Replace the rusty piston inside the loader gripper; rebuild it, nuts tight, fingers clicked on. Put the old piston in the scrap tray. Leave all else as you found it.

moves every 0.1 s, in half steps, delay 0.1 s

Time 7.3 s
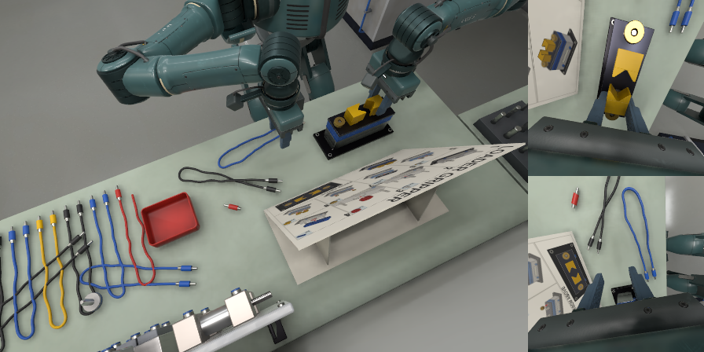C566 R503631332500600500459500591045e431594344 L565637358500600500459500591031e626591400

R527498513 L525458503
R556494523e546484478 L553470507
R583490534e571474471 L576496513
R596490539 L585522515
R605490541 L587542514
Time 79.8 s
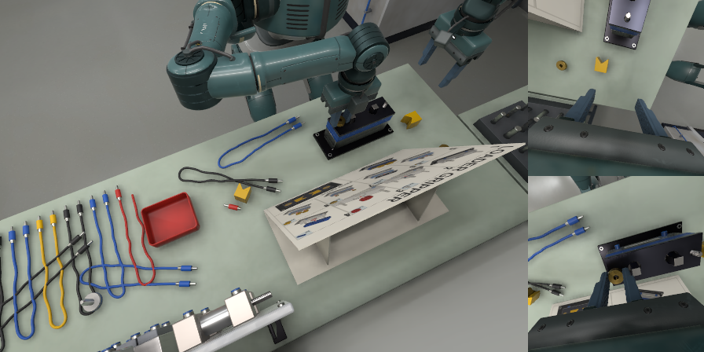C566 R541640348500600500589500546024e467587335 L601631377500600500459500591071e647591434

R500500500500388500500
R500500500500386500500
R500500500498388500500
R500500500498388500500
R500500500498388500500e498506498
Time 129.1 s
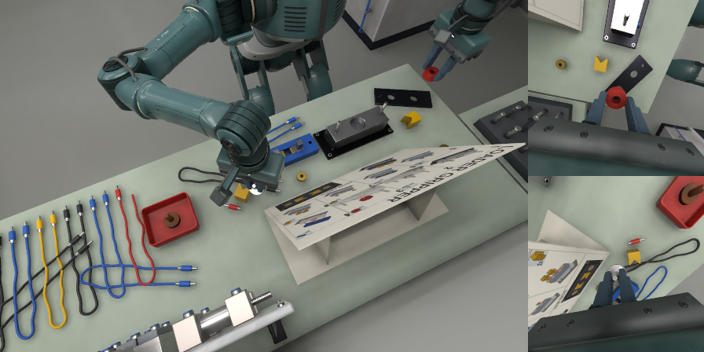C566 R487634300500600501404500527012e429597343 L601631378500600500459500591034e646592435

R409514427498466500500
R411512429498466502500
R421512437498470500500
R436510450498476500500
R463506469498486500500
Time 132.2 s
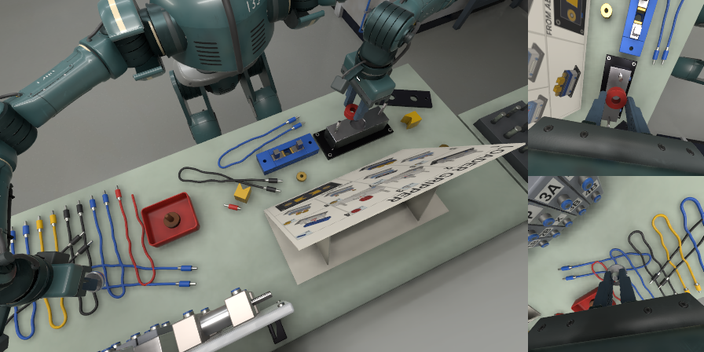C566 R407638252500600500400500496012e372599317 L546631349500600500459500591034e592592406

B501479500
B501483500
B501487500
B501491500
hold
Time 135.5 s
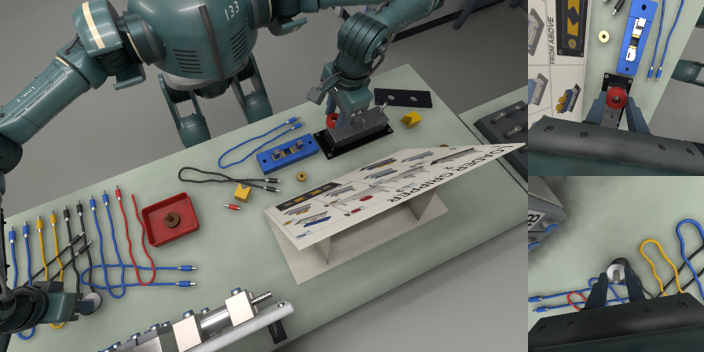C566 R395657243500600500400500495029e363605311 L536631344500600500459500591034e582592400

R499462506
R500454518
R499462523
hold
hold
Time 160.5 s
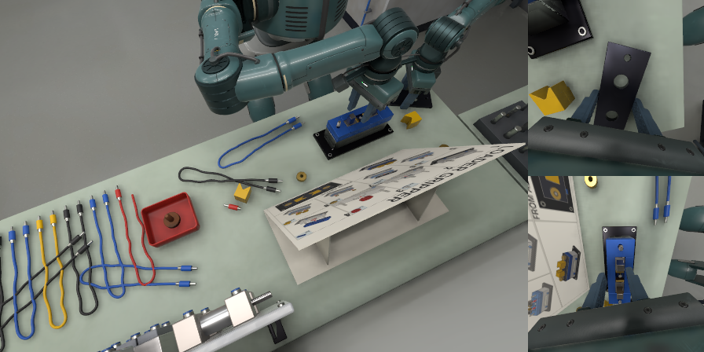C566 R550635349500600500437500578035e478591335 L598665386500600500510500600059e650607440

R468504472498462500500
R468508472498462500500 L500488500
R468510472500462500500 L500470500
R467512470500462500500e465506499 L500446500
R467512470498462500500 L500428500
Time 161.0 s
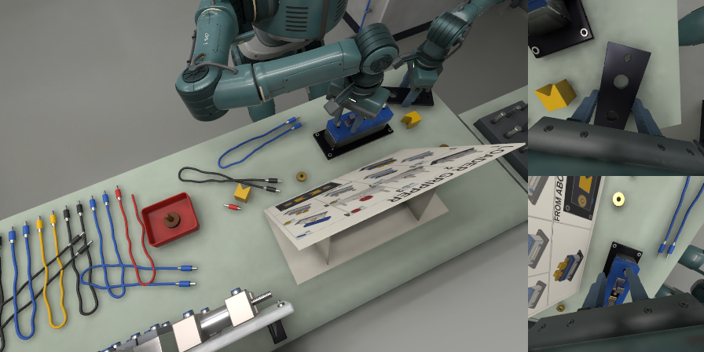C566 R542637342500600500415500552035e469594334 L598661386500600500510500600059e650606440

R466512473498462500500 L492418493500498498500
R466514473500464500500 L481416486500494498500
R468514472500464500500 L463420471500486500500
R468516472500462500500 L444430457500478500500e470454425
R468516472498462500500 L430448447500474500500e459458411
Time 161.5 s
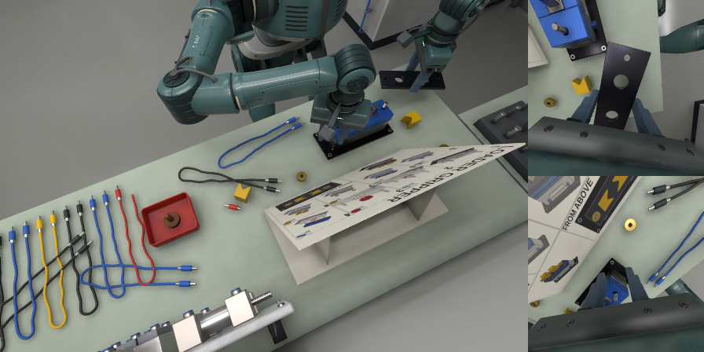C566 R533641335500600500402500521035e459597334 L593641382500600500503500600059e648598434

R467514470498462500500 L420460441500472500500e450464406
R468514472500462502500 L417474438500472500500e442470408
R468514472500462502500 L417486438500470500500e437474415
R467516470500462500500 L415494436498470500500
R467514470498462500500 L415496436498470500500
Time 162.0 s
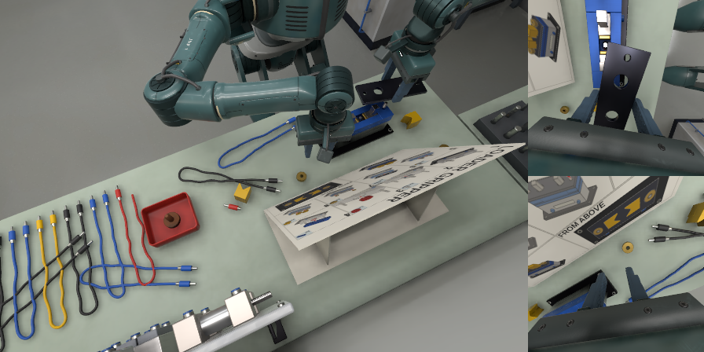C566 R525645327500600500401500486035e452600335 L572634366501600501477499597059e634589411

R470514474498464500500 L427498444498474500500
R470512476500466500500 L444498457498478500500
R480508482500476500500 L464498473498486500500
R490504492500488500500 L483496487
hold
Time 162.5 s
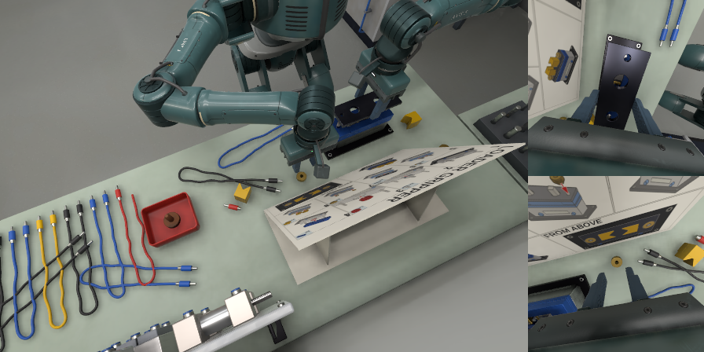C566 R518648321500600500408500460035e445602337 L557634355501600500459500591059e619587396

R500500500
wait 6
L502496500
hold
hold
hold
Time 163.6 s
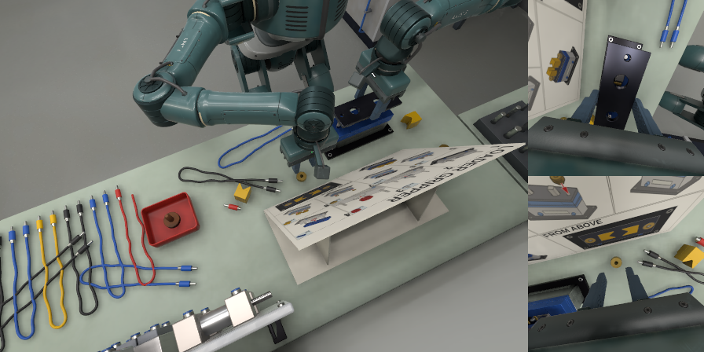C566 R518648321500600500409500459035e445602337 L558634355501600500459501591059e619587396

R500516502 L500502502
R500536502 L500510502500500502500
R498556500 L500514500
R498562498 L500516500
R498556500 L498516500
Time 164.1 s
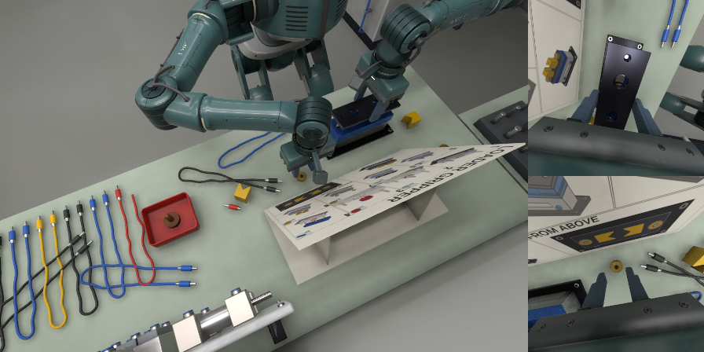C566 R518656321500600500409500459035e445605337 L558637355500600500459500591059e620588396

R500542500 L498514500e500500500
R500524500 L500506500
hold
hold
R500498500500500500465
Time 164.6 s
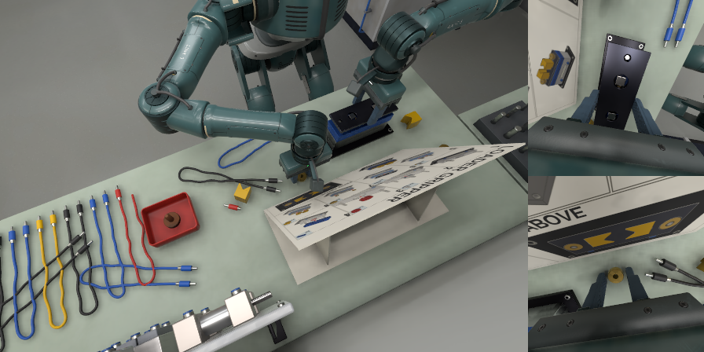C566 R518664321500600500409500459035e444609337 L558640355500600500459500591059e620589396

hold
hold
hold
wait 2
L500510500
L500522500
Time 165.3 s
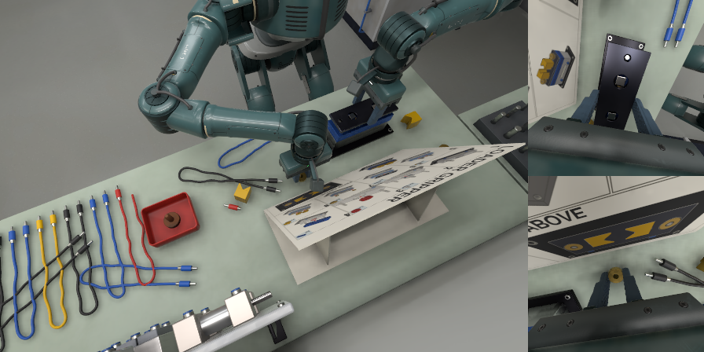C566 R518664321500600500409500459024e444609337 L558640355500600500459500591059e620589396

L500522502
L500514500
hold
hold
hold
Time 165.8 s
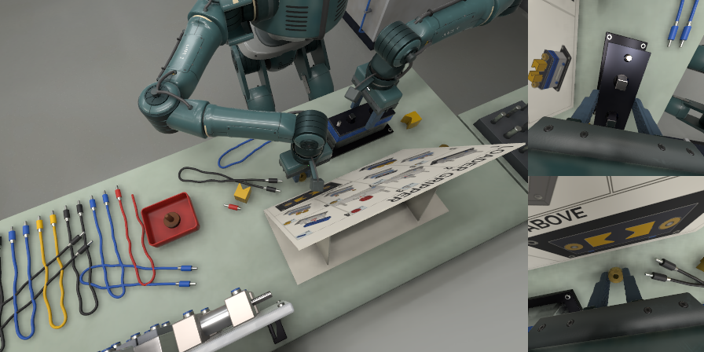C566 R518664321500600500409500459024e444609337 L558644355499600500459500591059e620592396

L500502502500500498514
L500502502500500498512
hold
hold
R500488500 L500496500
R500470500 L500486500
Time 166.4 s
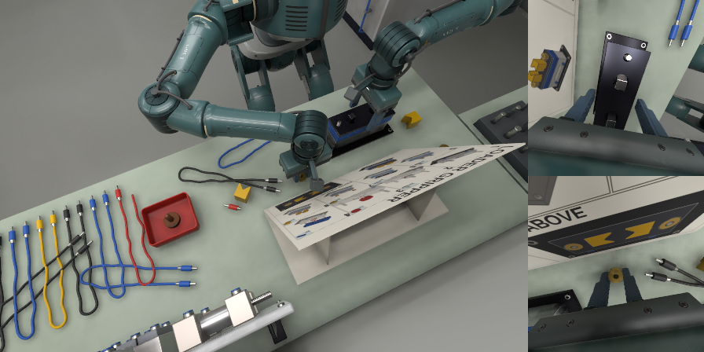C566 R518664321500600500409500459024e444609337 L558644355500600500459500591071e620591396

R500450500 L506470499500496500464
R500436500 L516452497500488500500
R505428505500494500500e504462499 L529452492500478500500
R512428516500484500500 L541470489500468500500
R519440525498474500500 L547490488500462500500
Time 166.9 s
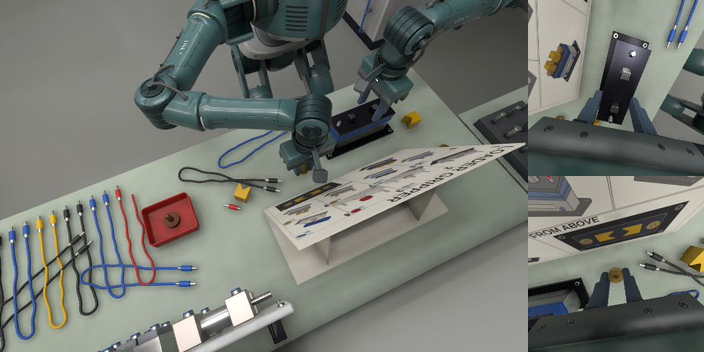C566 R518651321500600500409500458024e445604337 L561636354500600500452500588044e621588398

R525458530500466500500 L550498487500462500500
R529472533500462500500 L550500487500462500500e523492524
R530478535500462500500 L550502487500462500500e518494519
R530478535500462500500 L549502488500462500500
R530478535500462500500 L550506487500462500500
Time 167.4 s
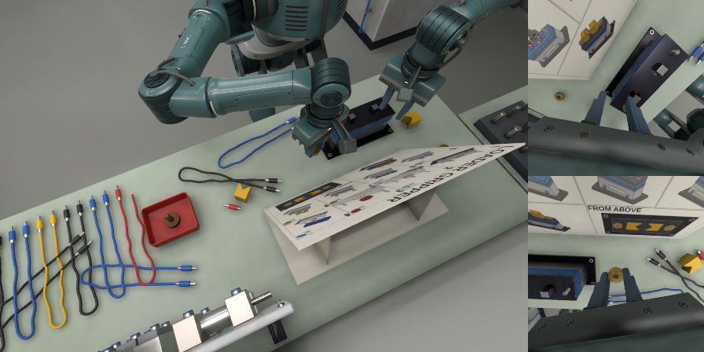C566 R524640329500600500425500434024e450598336 L573635351500600500425500566035e627586403

R529478533500462500500 L550510487500462500500
R530476535500460500500 L550512487500462500500
R530476535500462500500 L549512488500462500500
R528478535500462500500 L549514488500462500500
R527478533500462500500 L549514490500462500500
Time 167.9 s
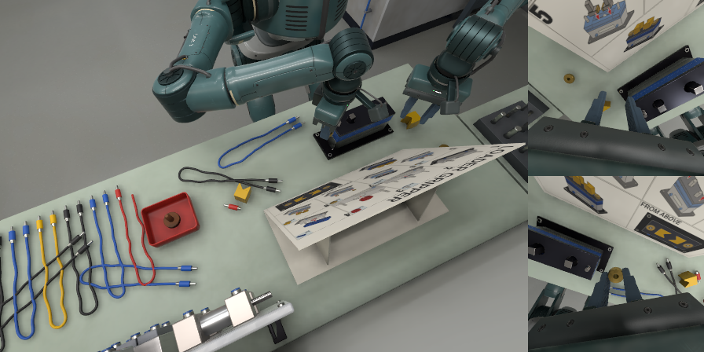C566 R532634338500600500453500412024e459596335 L586637348500600500407500537035e631589407

R530478535500460500500 L550516487500462500500
R529478533500462500500 L550516487500462498500e511502514
R527480531500466500500 L550518487500462498500e508500511
R519484523500476500500 L549516488500462500500
R511492512500488500500 L549516488500462500500
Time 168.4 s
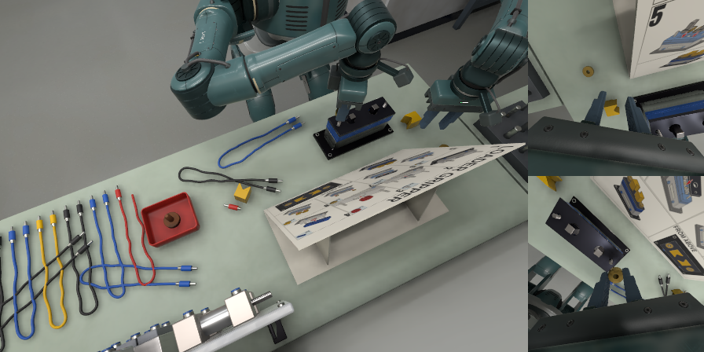C566 R540628346500600500485500401024e468593334 L599641345500600500400500503035e634590410

L549518488500462500500
L549516488500462500500
L549516488500464500500
L545514489500466500500
L531510493500476498500
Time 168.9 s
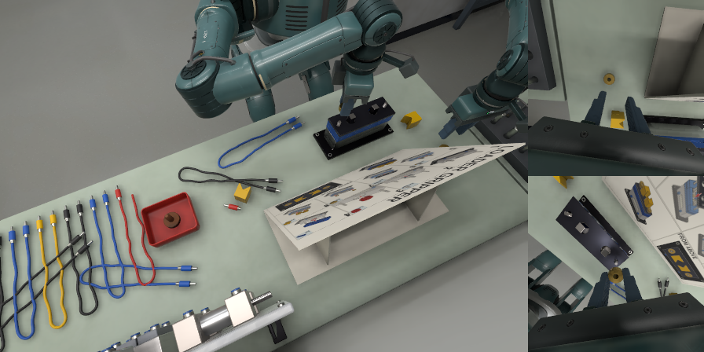C566 R541627348500600500490500400024e469592334 L612646342500600501405500469035e636593412

L516506497498488498500
hold
L500500500500500500500
hold
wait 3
R500514500 L500516500
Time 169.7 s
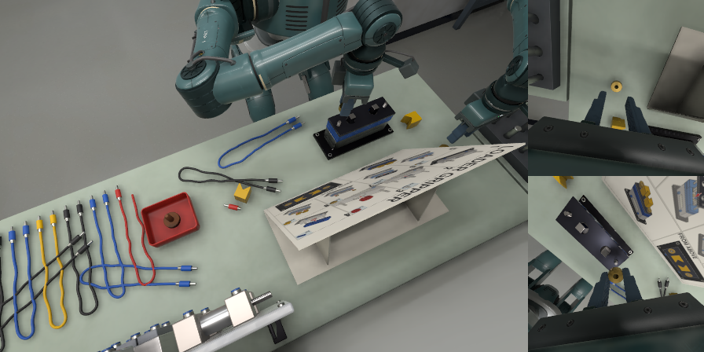C566 R541627348500600500490500401024e469592334 L616647341500600500409500459035e637594413

R500528500 L500536500
R500540500 L500556500
R500540500 L500562500e502522498
R500538500 L498558500e499518496
R500532498e496512499 L498542498
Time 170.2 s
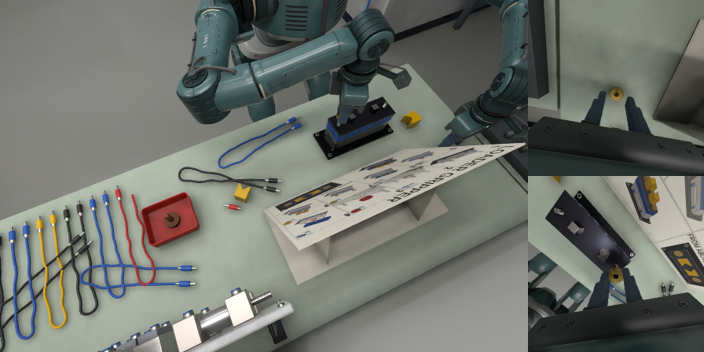C566 R541635348500600500490500400024e469596334 L616659341500600500409500459035e637598412

R500524498 L500522500
R500514500
R500510500
hold
L500500500500500500465
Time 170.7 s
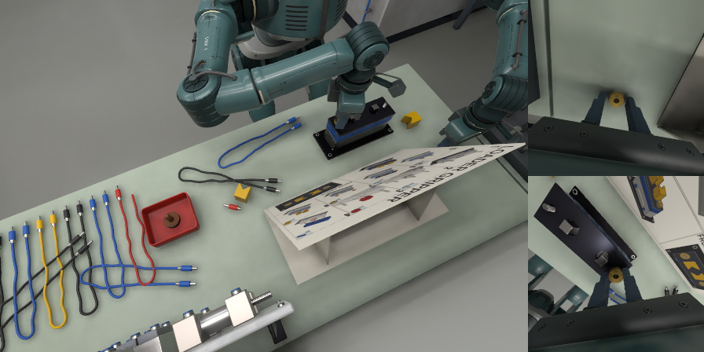C566 R541640348500600500490500400024e468598334 L616663341500600500409500459035e637599412

hold
hold
hold
hold
hold
R500502500500544500500 L500480500
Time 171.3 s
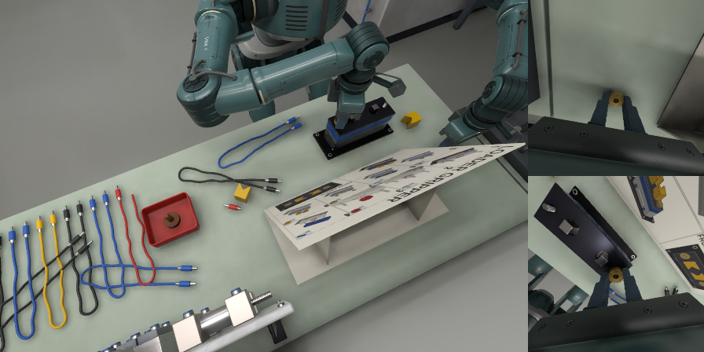C566 R541640348500600500490500400024e468598333 L616663341500600500409500459024e637599412

R500502500500590500500 L500458500
R500502498500614500500 L500438498
R500502498500614500500 L498432502500498500500
R500502498502614500500 L492428520500490500500
R500502498502614500500e498484502 L484430542500480500500
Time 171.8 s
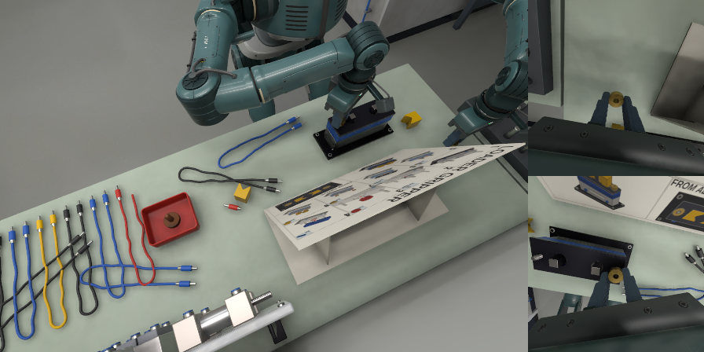C566 R541640348500600500427500431024e468597334 L616652341500600500409500459024e637595413

R500502498502616500500 L479442564500470500500
R500502498500614500500 L473460577502462502500
R500502498500614500500 L473470583502460502500
R500502498500616500500 L471472584502460502500e523480559
R500502498502614500500 L471472584500460500500
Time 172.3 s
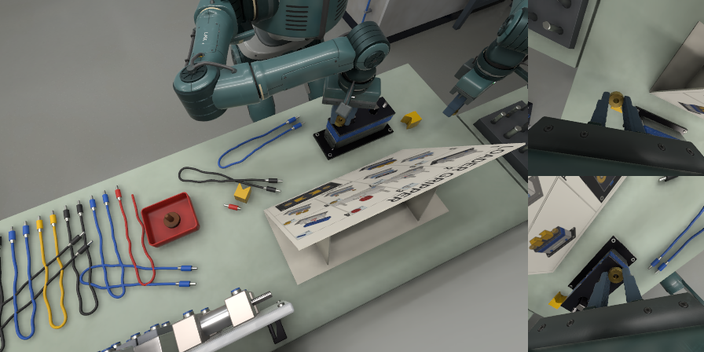C566 R541640348500600500403500526024e467594334 L610638357500600500423500436024e643589424

R498502498502614500500 L470472582502460500500
R498502498502616500500 L474474573502464502500
R498502498500616500500e495484503 L480478559502470502500
R498502498500614500500 L487488535500482500500
R498502500502614502500
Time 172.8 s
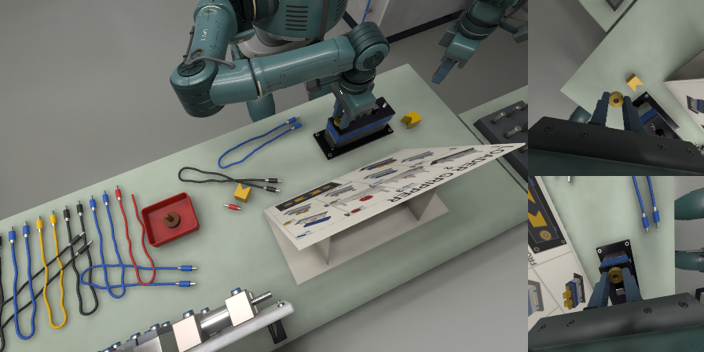C566 R541640348500600500472500596024e467591334 L604631377500600500448500415024e647586437

R498502500502614502500
R498502500502614500500 L500500498502500502500
R498502500502614500500e497480505
R498502500502614500500 L500500500500500500500
R498502502502616500500 L500500500
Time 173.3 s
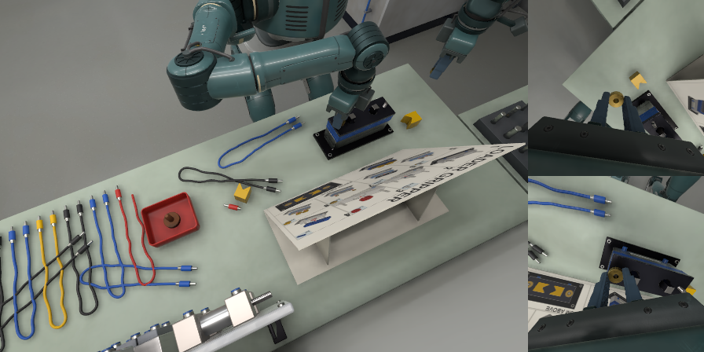C566 R541640348500600499567500575024e466587335 L603631378500600500450500413024e647586438

R498502502504614499500
R498502502504612499500
R500502502504614499500
R500502502502614500500
R500502502502614500500e500476508
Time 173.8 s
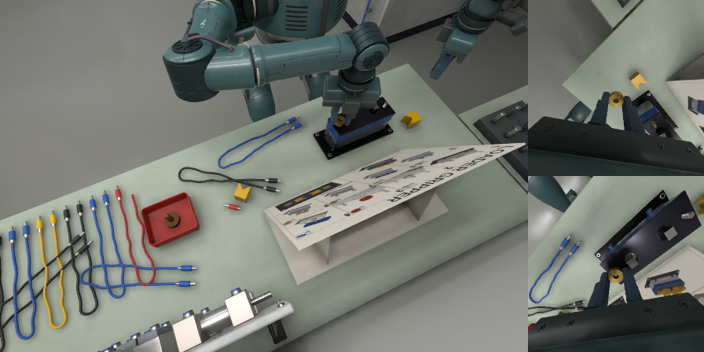C566 R541640348500600500598500482024e466583336 L603631378500600500450500413024e647586438

R500502502502614500500
R500502502502606500514
R500502502502570500506
hold
hold
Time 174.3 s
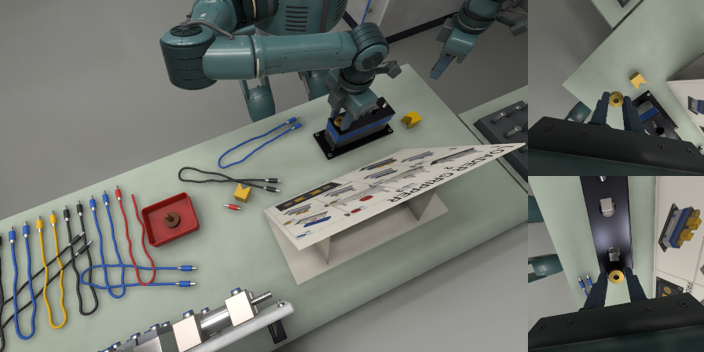C566 R541640348500600500547500412036e466578338 L603631378500600500450500413024e647586438

hold
hold
hold
hold
R500500500500494500500
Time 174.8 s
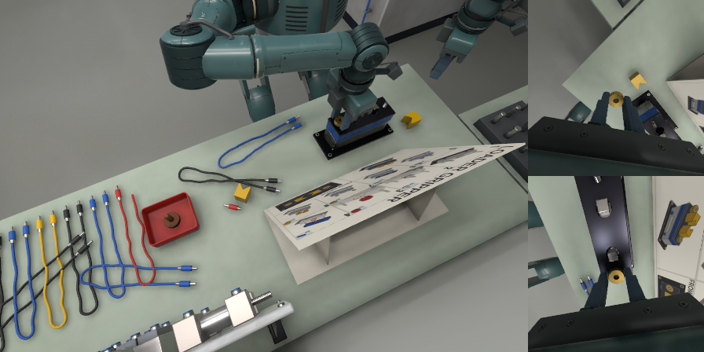C566 R541640348500600500545500411030e466578338 L603631378500600500450500413024e647586438

R500500500500454500500
R500500500500412500500
R500500500498388498500
R500500500498384498500
R500500500498382500500
